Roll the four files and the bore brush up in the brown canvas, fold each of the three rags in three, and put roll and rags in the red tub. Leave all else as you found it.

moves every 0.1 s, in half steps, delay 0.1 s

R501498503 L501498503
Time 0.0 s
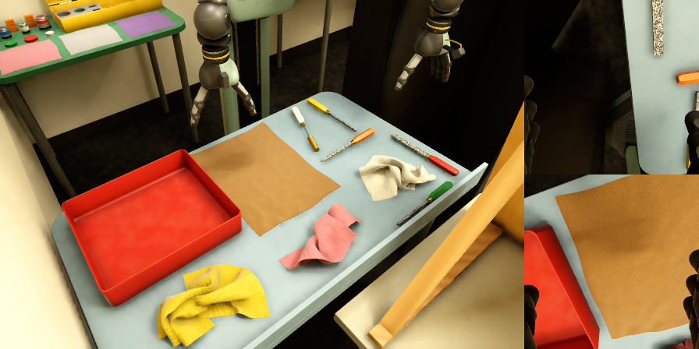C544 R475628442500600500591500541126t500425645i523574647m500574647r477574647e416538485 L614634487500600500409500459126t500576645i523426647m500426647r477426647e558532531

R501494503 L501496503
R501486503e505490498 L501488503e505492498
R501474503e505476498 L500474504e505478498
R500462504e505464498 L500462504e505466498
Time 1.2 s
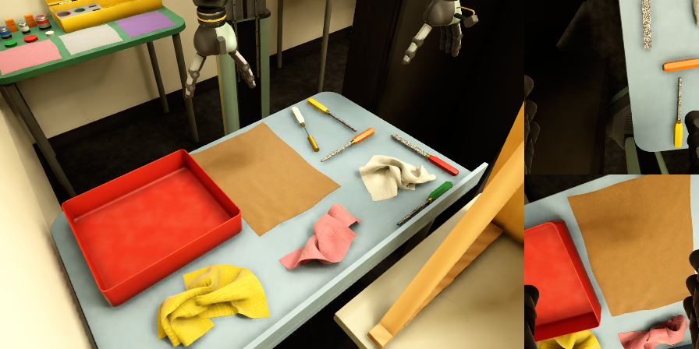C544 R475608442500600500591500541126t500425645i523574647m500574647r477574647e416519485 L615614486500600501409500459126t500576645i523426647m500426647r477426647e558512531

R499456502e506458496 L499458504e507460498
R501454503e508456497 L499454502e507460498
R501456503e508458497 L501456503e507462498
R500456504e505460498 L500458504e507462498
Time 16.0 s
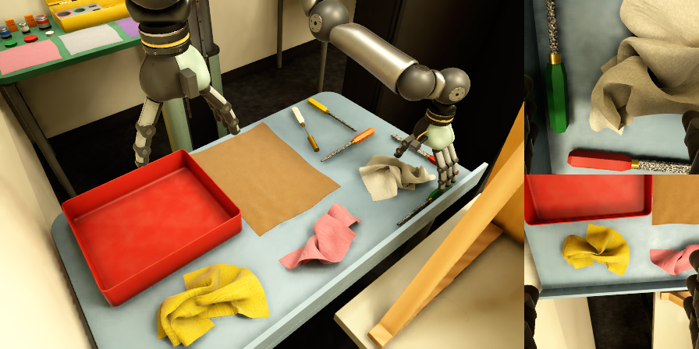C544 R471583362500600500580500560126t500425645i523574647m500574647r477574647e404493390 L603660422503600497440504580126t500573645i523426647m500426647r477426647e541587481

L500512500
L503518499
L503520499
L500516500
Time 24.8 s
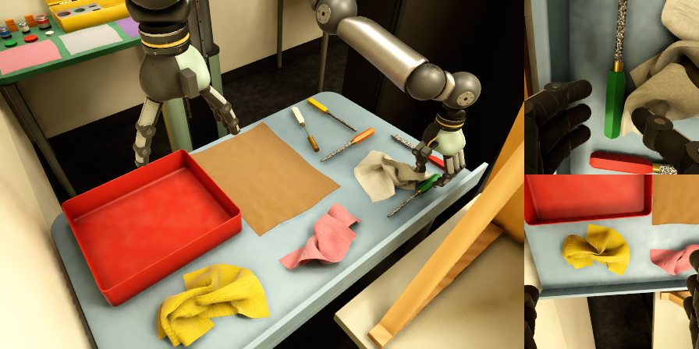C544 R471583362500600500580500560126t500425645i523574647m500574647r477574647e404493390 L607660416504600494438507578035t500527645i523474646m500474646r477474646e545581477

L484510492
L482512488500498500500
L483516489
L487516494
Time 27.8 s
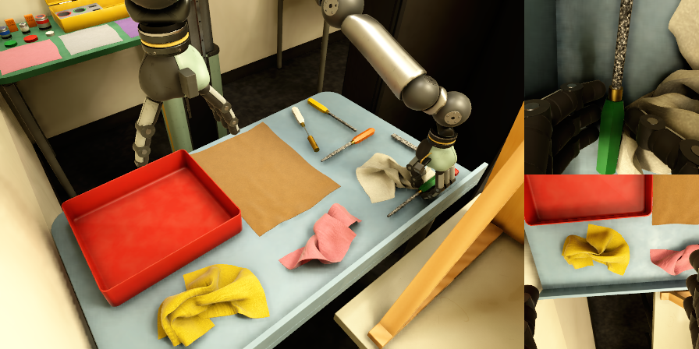C544 R471583362500600500580500560126t500425645i523574647m500574647r477574647e404493390 L605670414504600494437507578019t500520645i523486647m500483647r477483647e548577476

Li500506500r500499500
Li500506500
Lt500497499i500502499m500503499r500504499
Lt500489497i500505497m500507498r500508498
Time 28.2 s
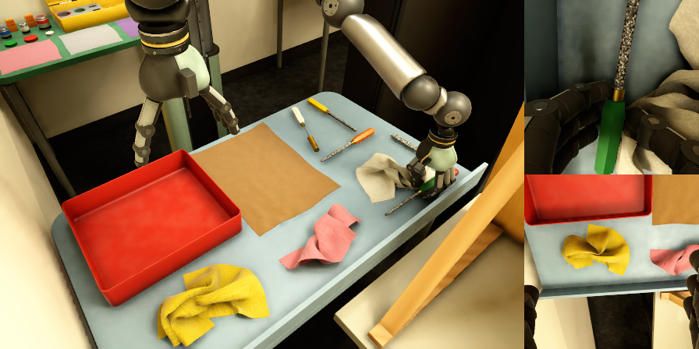C544 R471583362500600500580500560126t500425645i523574647m500574647r477574647e404493390 L605670414504600494437507578021t500521644i523491647m500482647r477482647e548577476

Lt500482493i500508495m500510496r500511496
Lt500482493i500509496m500509497r500511496
Li500509496
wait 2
L498502506
L498498506
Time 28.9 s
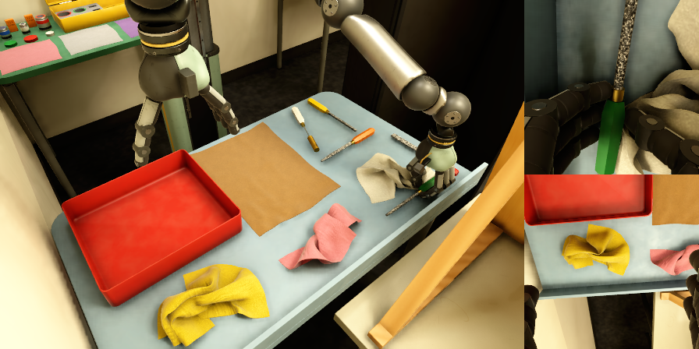C544 R471583362500600500580500560126t500425645i523574647m500574647r477574647e404493390 L605670414504600494437507578017t500519644i523491646m500485646r477484646e548577476

L497492505t500485495i500508497r500509497
L497484505t500489497i500506498m500505499r500507498
L497478505t500494499i500504499m500502500r500504499
L498476506t500499500i500501500r500501500
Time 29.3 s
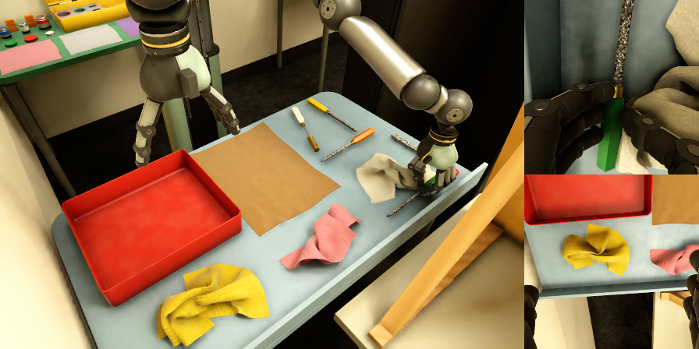C544 R471583362500600500580500560126t500425645i523574647m500574647r477574647e404493390 L605668413504600494437507578009t500514643i523494645m500488645r477487646e546578476

L492472504r500501500
L483470503t500500501i500501500m500501500r500502500e487500494
L473464501t500504502i500499501m500499501r500499501e480504494
L467460500t500500502i500501501m500503501r500502501
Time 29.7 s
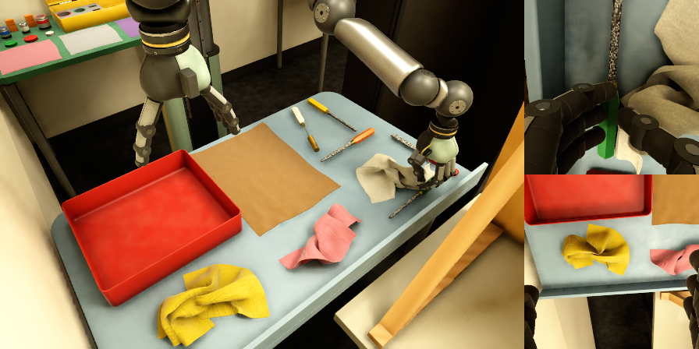C544 R471583362500600500580500560126t500425645i523574647m500574647r477574647e404493390 L604663414504600494437507578008t500513643i523495645m500488646r477488645e543580476

L463464502t500499502r500503501
L466468501t500497501m500505500
L480482501t500496500m500505500r500505500
L495494504t500495500m500505500r500505500
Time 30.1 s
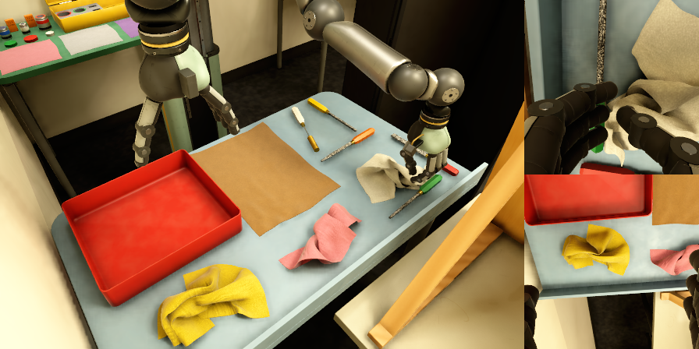C544 R471583362500600500580500560126t500425645i523574647m500574647r477574647e404493390 L596655413504600493438508578004t500513645i523496646m500491647r477491647e537584476

L499498504t500495500m500504500
Lt500495500
Lt500499500
Lt500500499i500499500m500500499r500499500
L501500503t500500499
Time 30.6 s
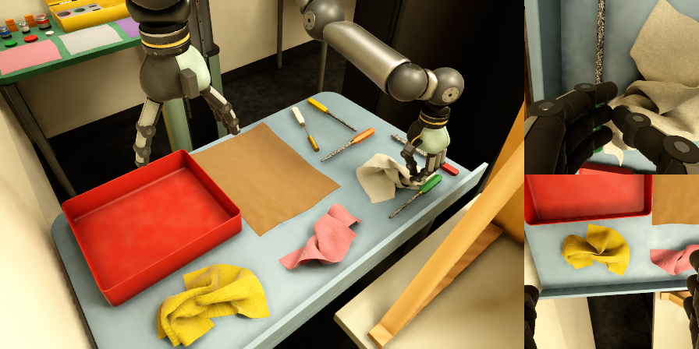C544 R471583362500600500580500560126t500425645i523574647m500574647r477574647e404493390 L596655413504600494437507578000t500509645i523496646m500494647r477495647e537584476

L504504501498500499500t500503500i500494500m500496499r500495500
L507506500498498499500t500501500i500497500m500499500r500497500
L507508500t500503500i500494500m500496500r500495500
L508508498498498499500t500501500i500498500m500499500r500498500
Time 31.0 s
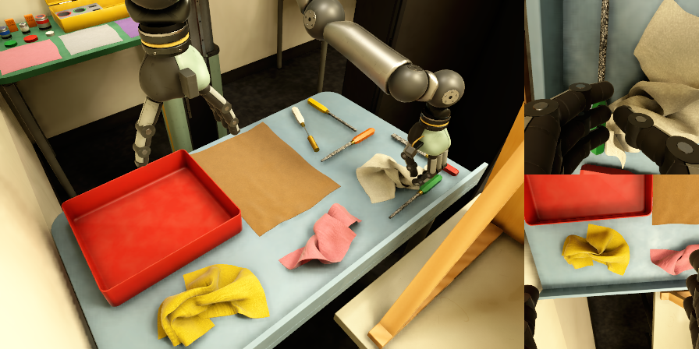C544 R471583362500600500580500560126t500425645i523574647m500574647r477574647e404493390 L596656412504600494437508577001t500511645i523492646m500492646r477492647e537584476

L510510499t500504500i500495500m500495500r500495500
L510508499498498499500t500501500i500499500m500498500r500498500
L510508499498498499500t500504500i500496500m500496500r500496500
L510508499497498498500t500501500i500499500m500499500r500499500
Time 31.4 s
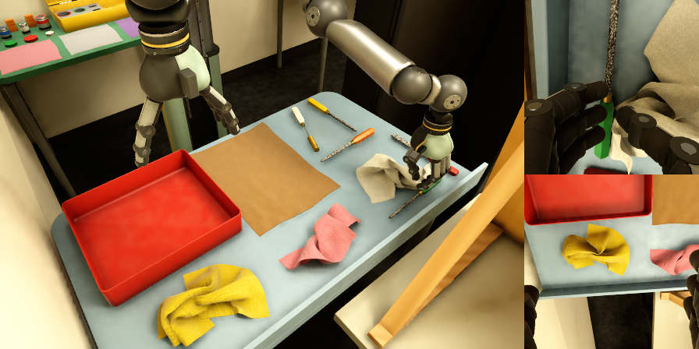C544 R471583362500600500580500560126t500425645i523574647m500574647r477574647e404493390 L599659411505600493436509576007t500513645i523488646m500488647r477488647e539582475

L507508500t500505500i500496500m500496500r500496500
L506508499t500501500i500499500m500499500r500499500
L504504501t500504500i500496500m500496500r500496500
L503502502t500507500i500493500m500493500r500493500
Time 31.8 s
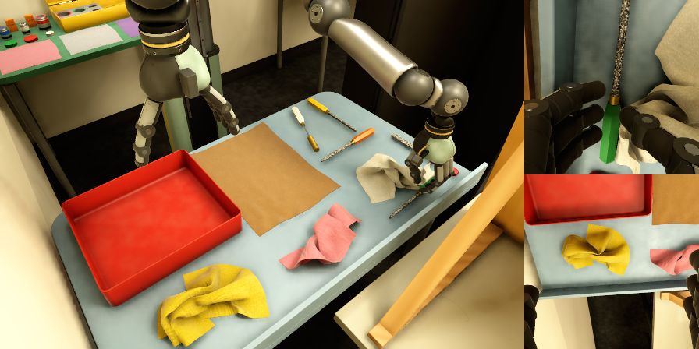C544 R471583362500600500580500560126t500425645i523574647m500574647r477574647e404493390 L601661410506599492435510576013t500516645i523486646m500486647r477486647e540580475

Lt500510500i500490500m500490500r500490500
Lt500509500
Li500495500m500495500
hold
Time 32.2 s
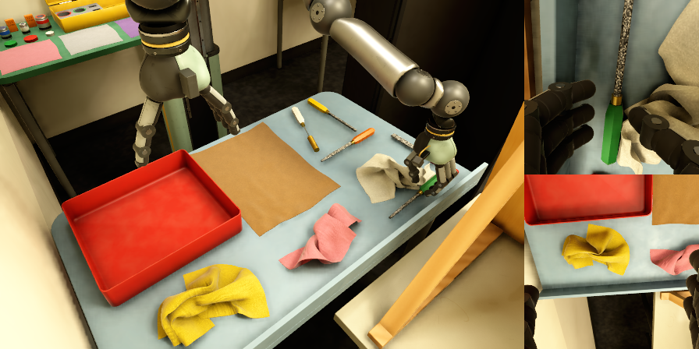C544 R471583362500600500580500560126t500425645i523574647m500574647r477574647e404493390 L601661410506599492435510576029t500524645i523477646m500477647r477477647e541580474

hold
L499498504
L499500504
L499506504
L501512506
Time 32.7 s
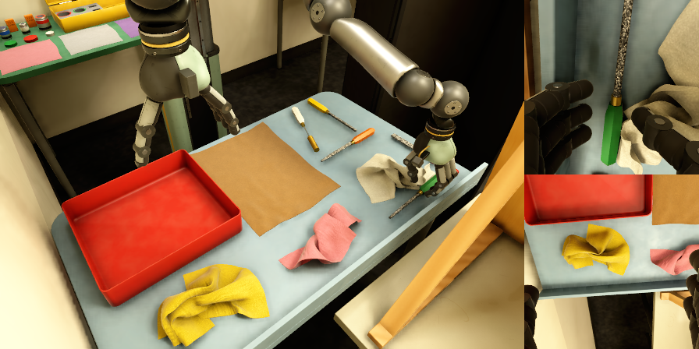C544 R471583362500600500580500560126t500425645i523574647m500574647r477574647e404493390 L601662410506599492435510576034t500527645i523475646m500475647r477475647e541580474

L502518504
L502522504
L501522503500502500500
L499518504
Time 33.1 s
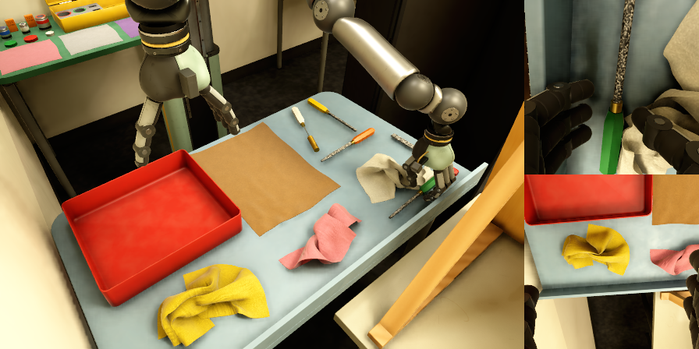C544 R471583362500600500580500560126t500425645i523574647m500574647r477574647e404493390 L602667410506600492436510576034t500527645i523477646m500475647r477475647e542579474

L501512503i500497501
L502510504i500496501
L502508504i500495501
L502508504i500494501m500498500
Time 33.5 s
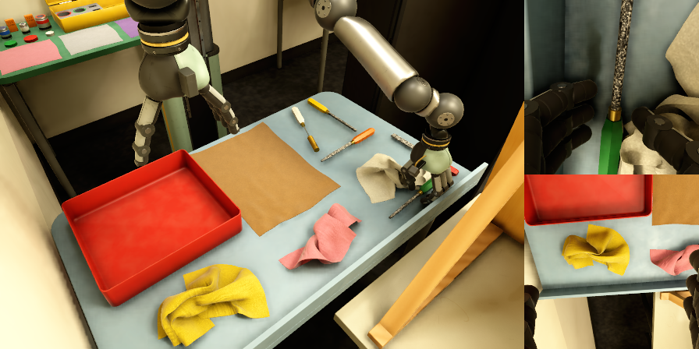C544 R471583362500600500580500560126t500425645i523574647m500574647r477574647e404493390 L602670410506599491436511576033t500527645i523479646m500477646r477475647e544578475

Li500493501m500497500
L502506504
Li500492501
Li500491501m500496501
hold
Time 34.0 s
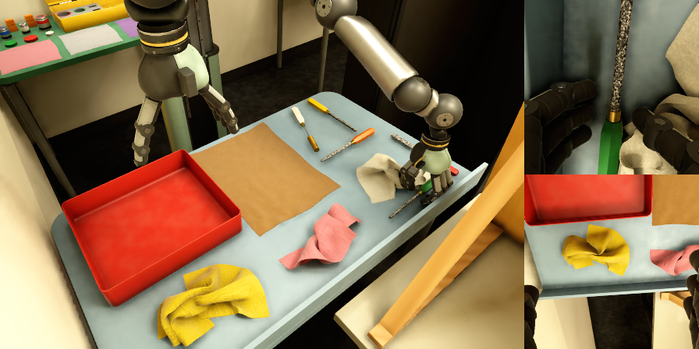C544 R470583362500600500580499560126t500425645i523574647m500574647r477574647e405493390 L601670410506599491436511576033t500527645i523478646m500476647r477475647e544577475

Li500490501m500496501
L502504504i500490501m500496500
L502502504i500489501
L502500504i500489501m500496500
Li500489501
Li500489501
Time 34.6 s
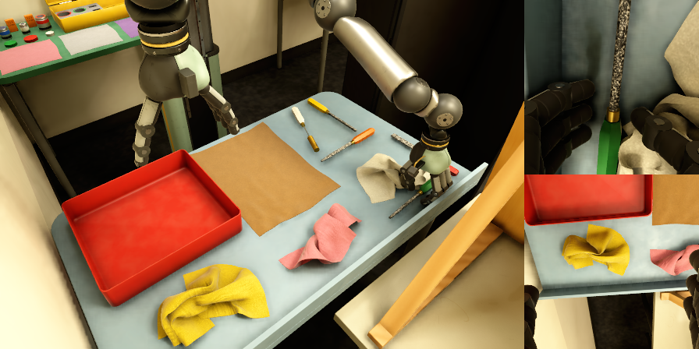C544 R471583362500600500580500560126t500425645i523574647m500574647r477574647e405493390 L601670410506599491436511576033t500526644i523477646m500475646r477475647e544578475

Lt500501501m500496501
Li500489501
Lt500498500i500500501m500502500r500503500
Lt500496501i500504500m500505500r500505500
Lt500496500i500505500m500506500r500505500
Lt500496500i500506500m500505500r500505500
